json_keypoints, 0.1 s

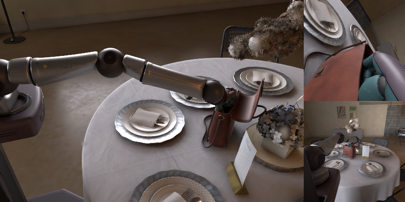R 843 -113 138, 35 -3 -94, 61 77 21, 18, tips 15 24 124, 15 69 125, 7 44 74, -10 41 65, -21 40 59. Camera 287 -842 788, 26 78 -57, 95 -32 -1
{"arm": {"points": [800.9, -109.5, 250.6, 831.9, -127.3, 134.5, 854.7, -98.5, 142.2], "thumb": [15.5, 24.1, 124.4], "index": [14.8, 69.5, 125.3], "middle": [6.6, 43.8, 74.0], "ring": [-9.8, 40.6, 65.4], "little": [-21.2, 39.8, 58.7]}}

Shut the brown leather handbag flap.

{"arm": {"points": [796.7, -109.3, 267.7, 827.7, -127.2, 151.7, 850.5, -98.4, 159.4], "thumb": [15.7, 24.4, 124.4], "index": [14.6, 69.3, 125.3], "middle": [6.6, 43.9, 74.2], "ring": [-9.9, 40.7, 65.6], "little": [-21.4, 38.9, 59.3]}}
